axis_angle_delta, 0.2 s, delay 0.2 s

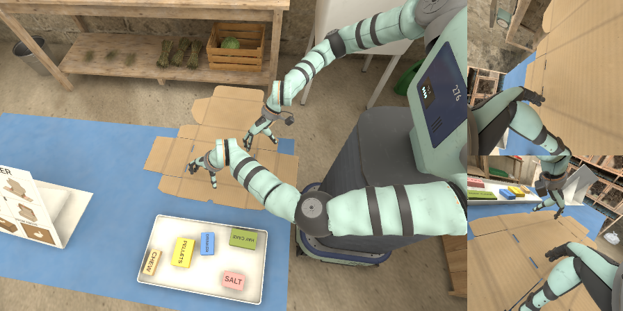R 460 -47 842, -21 26 -94, 95 29 -13, 81, tips 13 -10 103, 18 89 104, 3 90 105. L 640 101 840, 10 38 -92, -84 53 13, 81, tips 13 10 103, 18 -89 104, 3 -90 105. Base. Camera 440 425 1616, 13 -47 -87, -99 -14 -7

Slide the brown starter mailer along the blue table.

right position: 0.1 0.0 -1.9; thumb: 0.0 0.0 0.0
left position: 0.1 -0.2 -1.9; rotation: 0.67 0.74 0.00 0.6
base: 0.0 0.0 0.0
